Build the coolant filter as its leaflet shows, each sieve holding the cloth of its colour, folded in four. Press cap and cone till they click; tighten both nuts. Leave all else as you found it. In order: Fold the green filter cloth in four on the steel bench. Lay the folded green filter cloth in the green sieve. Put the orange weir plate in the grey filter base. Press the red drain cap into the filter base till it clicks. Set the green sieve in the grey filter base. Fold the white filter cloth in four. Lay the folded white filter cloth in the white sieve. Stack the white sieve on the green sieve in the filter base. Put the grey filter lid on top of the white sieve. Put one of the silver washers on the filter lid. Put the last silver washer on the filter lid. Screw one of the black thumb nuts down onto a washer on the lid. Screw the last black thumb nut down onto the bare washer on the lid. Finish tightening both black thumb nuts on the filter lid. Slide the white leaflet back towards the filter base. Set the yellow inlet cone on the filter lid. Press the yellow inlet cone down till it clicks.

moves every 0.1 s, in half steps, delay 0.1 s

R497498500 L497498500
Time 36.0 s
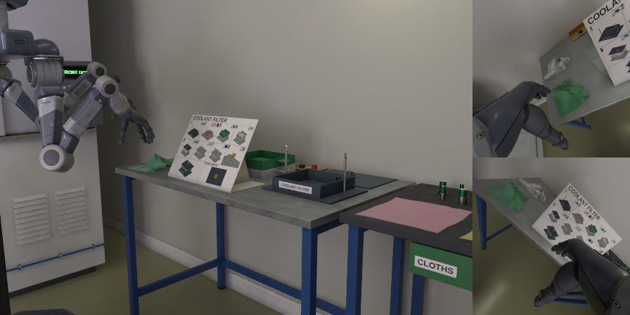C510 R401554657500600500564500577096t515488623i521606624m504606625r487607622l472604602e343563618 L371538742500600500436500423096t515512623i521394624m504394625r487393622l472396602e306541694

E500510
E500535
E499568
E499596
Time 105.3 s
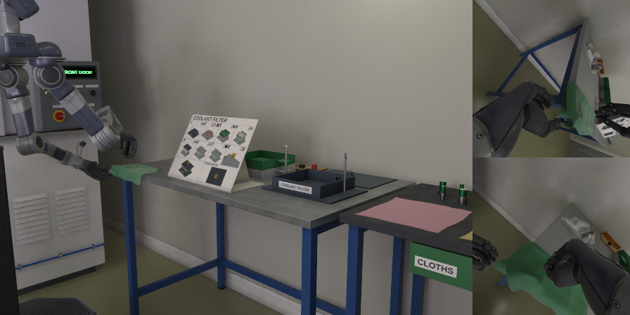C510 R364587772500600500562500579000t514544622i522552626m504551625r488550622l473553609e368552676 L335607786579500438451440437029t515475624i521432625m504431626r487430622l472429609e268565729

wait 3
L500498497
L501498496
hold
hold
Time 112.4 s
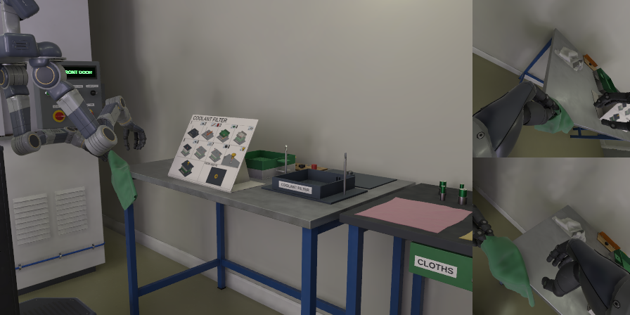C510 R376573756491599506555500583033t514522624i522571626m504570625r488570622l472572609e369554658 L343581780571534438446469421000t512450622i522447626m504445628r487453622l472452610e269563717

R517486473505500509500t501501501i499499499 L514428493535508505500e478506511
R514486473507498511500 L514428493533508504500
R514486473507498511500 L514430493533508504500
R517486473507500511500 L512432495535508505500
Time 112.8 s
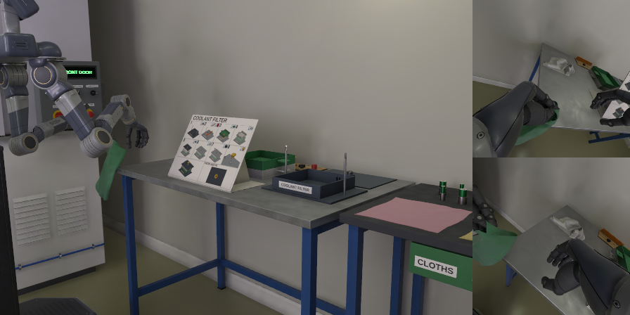C510 R379570751484598510554500584031t515523624i521569625m504570625r488570622l472572609e367554654 L346568779566550444443486419000t512449622i522447627m504444628r487453622l472452610e266564719

R517486473507500511500 L514432493535508505500
R514486473505498509500 L515432489532508505500
R517486473505498509500 L510426490533508504500
R517484473507500511500 L511428493535508505500
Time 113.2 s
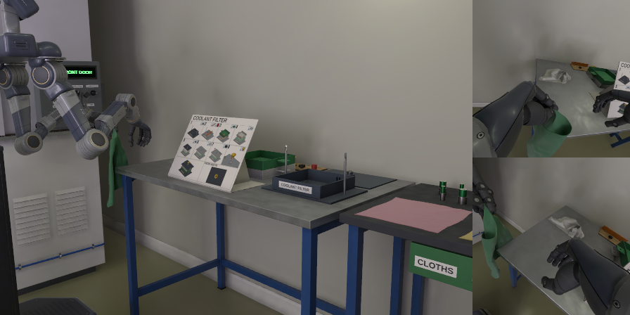C510 R383567745476596515554500584031t515523625i521570625m504570625r488570622l472572609e364555649 L349554779560566456438505422000t512448622i522447627m504445628r487453622l472452610e270564723

R516486471507500511500e498498480 L512426492535508505500
R514484470507498511500 L515418489534508502500t511466477
R513484469507498511500 L511416486536510501500t510471480i498515491
R513484469508500509500 L510410485536510501500t511474482m503524487e569464505
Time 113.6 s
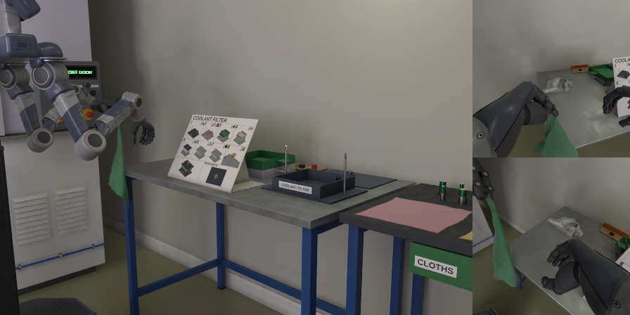C510 R387564740468593519553501585031t515523625i521570625m504570625r488570622l472572609e363556645 L353542778554579471432520429000t510441618i520460621m502440631r487453622l472452610e282561723

R513484469506500508500 L509410486536508501500t511475482e569460505
R514488473505498509500 L512432492535508505500
R519488477505498512500 L517438496533508507500
R519488477507500511500 L517438496533508507500t506507504i500495502m502512493r500496500l500498500
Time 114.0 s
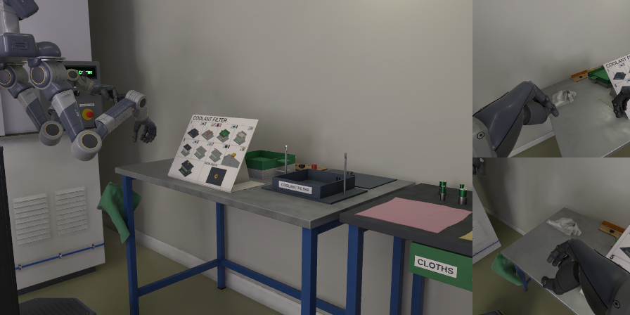C510 R390561733461589524553500585031t515523625i521570625m504570625r488570622l472572609e362555642 L355524776551585491428537442000t509440617i520460621m503440630r487453622l472452610e295553724

R516488474507500511500 L514436493535508505500l501496500
R512486473507498511500 L509434492535508505500t506504502i500497501m501513493
R512484473505498509500 L510432490535510505500t507492496i499505497m501516492
R513486475505500509500 L511438493533508504500t507493497i500504497m501515492
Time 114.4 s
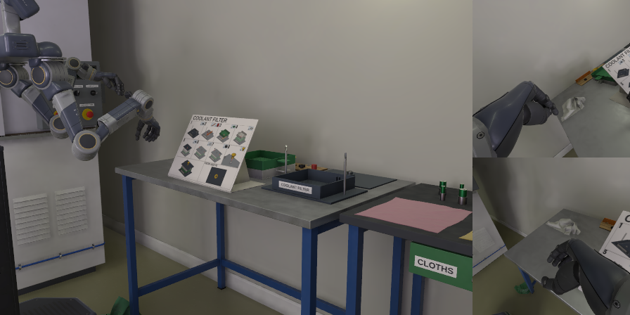C510 R394558728454584528552500585031t515523625i521570625m504570625r488570622l472572609e361555640 L359510776547588511423547457000t510443619i520457623m503441630r487449622l473448610e305546728

R509490486503500505500 L505464497519504502500t506496499i501502498m502514493
R501496496 L498488499506502499500t506500502i502498500m502513494
Lt505507505i502494502m501511495
Lt504512506i501492502m501510495
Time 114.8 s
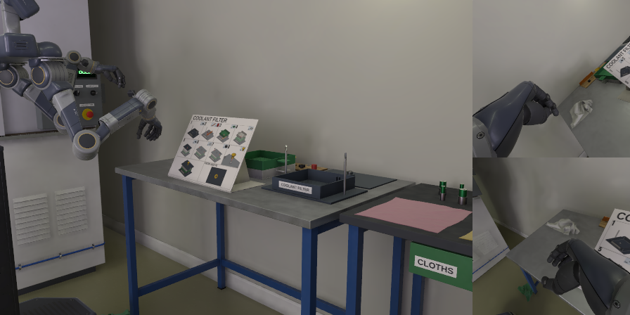C510 R396557725451582530552500586031t515523625i521570625m504570625r488570622l472572609e362555639 L360503775546587520421550466000t510443619i521457621m503440630r487449622l473448610e309542730

Li501493502
Lt502509504
R496498502 Lt502506503i501496502
Lt501510503i502495502m500506497
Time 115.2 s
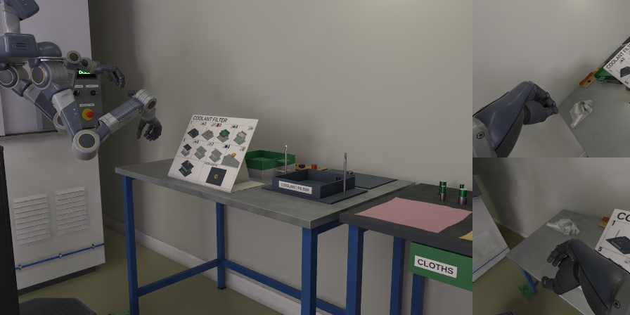C510 R396557725451582530552500586031t515523625i521570625m504570625r488570622l472572609e362555639 L360503775546586520421550466000t511447622i522454621m504443629r487449622l473448610e309542730

Lt501510503i502495502
R494500501 Lt501511503i502495502
Lm500505498
R497498500
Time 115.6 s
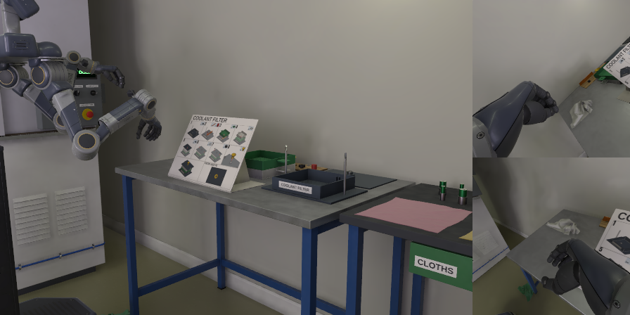C510 R395557725451582530552500586031t515523625i521570625m504570625r488570622l472572609e362555639 L360503775546586520421550466000t512449623i523452622m503444628r487449622l473448610e309542730

Lt501504502i501499501m500505498
Lt501504501
Li501499501m501504498
Lt501509502i501497501m501502499
Lt501505501i500498500m501503498
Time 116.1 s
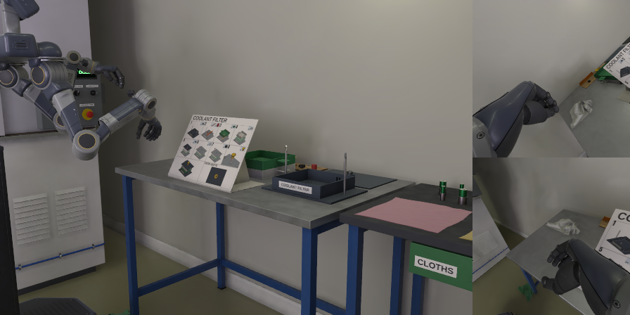C510 R395557726451582530552500586031t515523625i521570625m504570625r488570622l472572609e362555639 L360503775546586520421550466000t512450623i524452623m502446628r487449622l473448610e309542730

hold
Lt501503501
Li501499501
Lm500503499
Li501499501
R493500496498498496500 L488512498497500503500t501507502i501497501m500500499r500497500l499497500e496504492
R482502490495498491500 L468540495495500509500t500522504i501483503m498486501r500489502l497485502
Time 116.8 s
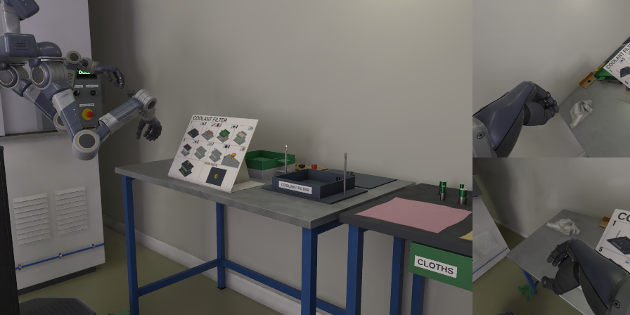C510 R395557725451582529552500586031t515523625i521570625m504570625r488570622l472572609e362555639 L360503775546587520420550466000t512451622i524452623m502446628r487449622l473448610e309542730

R475506487493496486500 L451560491493500515500t501535504i501465503m498472501r499470502l497473502
R472506487493496484500 L446568490493500518500t501543501i500466501m500469500r500469500l501470500
R472506487490496484500e486504491 L446568490493500518500t501530499i500473499m502480498r501477499l503477497
R473506486490494484500e488502490 L448568491493500518500t501516498i498486498m503486497r501488498l502485496
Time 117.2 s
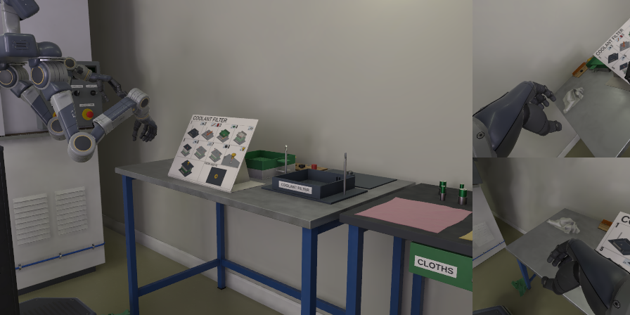C510 R391559723460588524549499587031t515523625i521570625m504570625r488570622l472572609e358556638 L350517773536592516416539464056t513488626i525418626m501418628r487420623l471418611e303548728

R473506486490494484500e484506494 L449568489492500516500i497494499r500492499
R472506487491496485500e480508496 L449570489492500516500i497498500m501496499r500494499
R473506486493496484500 L449568489493500518500
R470506486491494482500 L448568491493500518500t501500500
